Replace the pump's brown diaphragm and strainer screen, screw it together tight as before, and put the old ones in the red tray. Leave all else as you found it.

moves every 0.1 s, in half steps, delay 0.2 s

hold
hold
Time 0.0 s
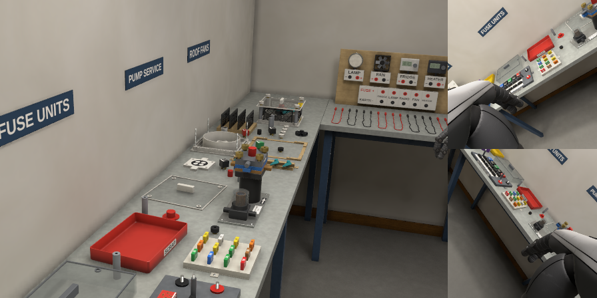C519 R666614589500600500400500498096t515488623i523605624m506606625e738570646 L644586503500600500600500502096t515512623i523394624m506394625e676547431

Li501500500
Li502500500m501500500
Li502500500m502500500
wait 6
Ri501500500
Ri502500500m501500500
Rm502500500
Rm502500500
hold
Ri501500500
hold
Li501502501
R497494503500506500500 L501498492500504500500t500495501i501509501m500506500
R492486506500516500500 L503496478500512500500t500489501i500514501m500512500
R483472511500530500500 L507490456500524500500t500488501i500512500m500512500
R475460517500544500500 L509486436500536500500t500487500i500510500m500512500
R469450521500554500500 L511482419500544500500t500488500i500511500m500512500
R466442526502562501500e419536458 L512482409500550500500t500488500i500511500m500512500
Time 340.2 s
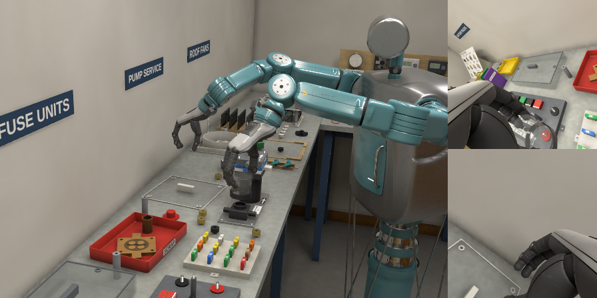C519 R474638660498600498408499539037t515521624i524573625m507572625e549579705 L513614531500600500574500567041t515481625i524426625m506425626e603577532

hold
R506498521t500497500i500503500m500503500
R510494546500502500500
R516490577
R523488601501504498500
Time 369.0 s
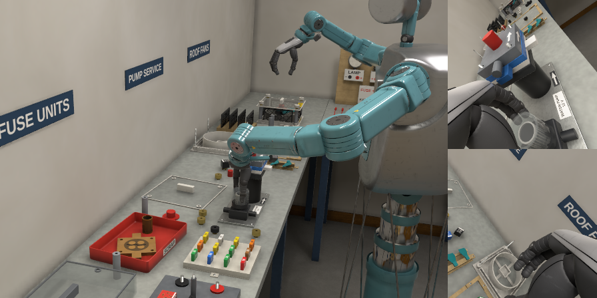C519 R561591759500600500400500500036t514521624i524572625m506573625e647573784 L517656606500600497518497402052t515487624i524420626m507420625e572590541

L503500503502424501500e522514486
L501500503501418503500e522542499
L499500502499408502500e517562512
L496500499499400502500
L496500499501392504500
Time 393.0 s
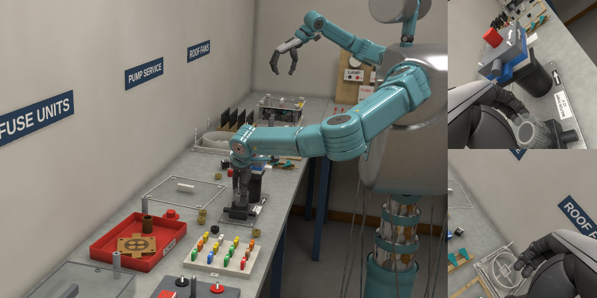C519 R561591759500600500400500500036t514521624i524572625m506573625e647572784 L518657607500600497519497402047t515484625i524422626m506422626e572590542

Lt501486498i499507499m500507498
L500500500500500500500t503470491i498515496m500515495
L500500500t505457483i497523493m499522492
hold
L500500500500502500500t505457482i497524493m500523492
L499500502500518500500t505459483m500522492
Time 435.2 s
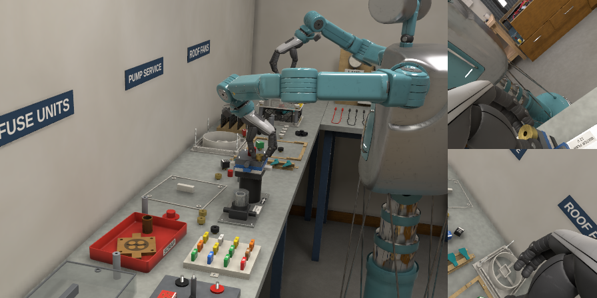C519 R561591759500600500400500500036t514521624i524572625m506573625e647573784 L531633628497600503402496521016t516469624i524439625m506438625e549568579

L497500501497518503500m500499500
Lt500502500i499498500m500498500
Lt500502500i500498500m500498500
Lt500505500i500495500m500495500
Lt500503500i500494499m500495499
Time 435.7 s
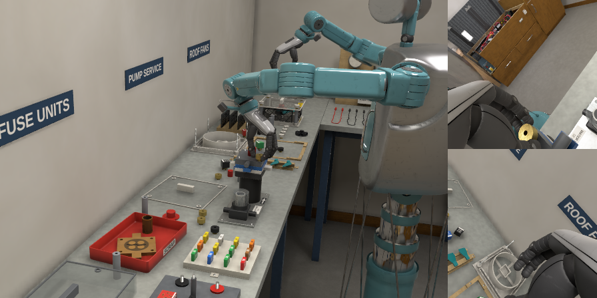C519 R561591759500600500400500500036t514521624i524572625m506573625e647572784 L531633628496600502412495548021t516471624i524436626m506435626e549567585

Lt499502500
L500500500500490500500t499501500i500498500m500499500
L500500500503454499500
L501500498505416498500
L501498498505398498500i500501500e513504432
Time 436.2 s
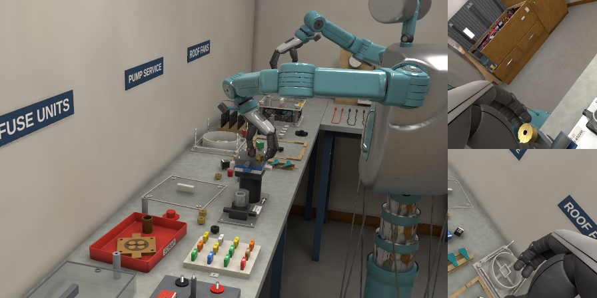C519 R561591759500600500400500500036t514521624i524572625m506573625e647572784 L531633628495600502410495542030t516475624i524430625m506430625e549567585

L501498498505394498500
L501496498505394498500
L501498498505396498500e530500413
L501498498505396498500
L502498501505394498500e544488414
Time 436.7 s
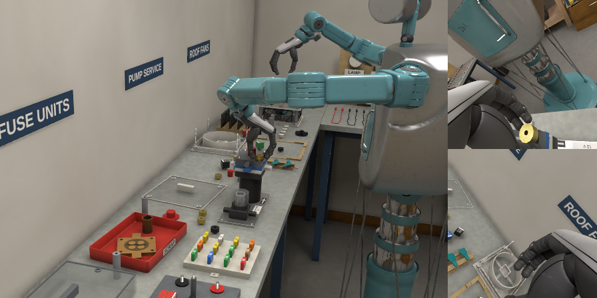C519 R561591759500600500400500500036t514521624i524572625m506573625e647573784 L531632628495600502412497453030t515475624i524431625m506430625e552569568

L502500501505394498500
L503500499505398498500
L503500499504412499500e538476450
L502500501504424499500e527464469
L499500502504430499500
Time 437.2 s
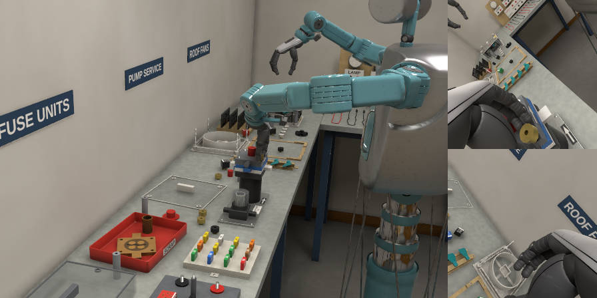C519 R561591759500600500400500500036t514521624i524572625m506573625e647572784 L532632627496600501486500401030t515475624i524431625m506430625e563566547

Re500500500 L497500503504432499500e516488484
Re500498500 L499500504503434497500e512516485
L497502501503434497500e510536484
L497502501503428499500m500497501
L497500501503420499500m500499500
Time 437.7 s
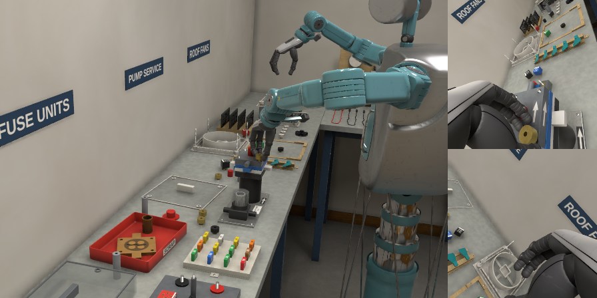C519 R561591759500600500400500500036t514521624i524572625m506573625e647572784 L532632628496600502545503411029t515475624i524431625m506431625e569562541

L497498501504412499500
L497500501504404499500m500501500
L497500503504396499500e447514569
L497500503504394499500
L499500502504394499500e446510596
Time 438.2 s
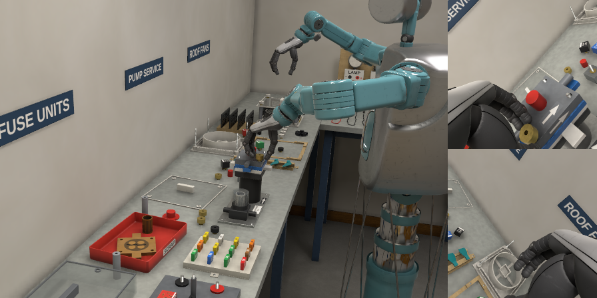C519 R561591759500600500400500500036t514521624i524572625m506573625e647572784 L532632628496600502595504468030t515475624i524431625m506430625e565569545

L500502500503394497500
L500504500503394497500e462496599
L499506502503394497500e469466597
L499502502503406499500t500496500i500504500m500505500e480450584
L500500500501438498500i500505500e491464552
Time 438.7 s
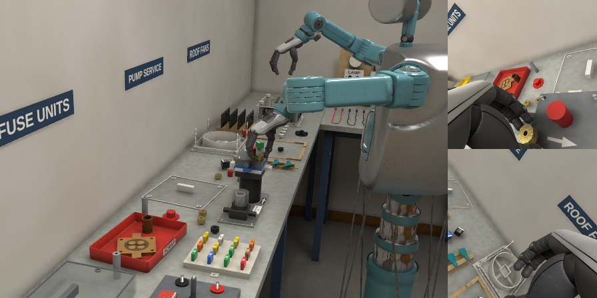C519 R561591759500600501400500500036t514521624i524572625m506573625e647572784 L532633628496600503580502560029t515475624i524431625m506431625e552571569

L500498500501470498500t500496500i500505500m500505500
Lt500496500i500505500m500501500
L500500500500498500500t500496500
Lt500498500i499501500m500503499
Lt501487496i499506498m500509497
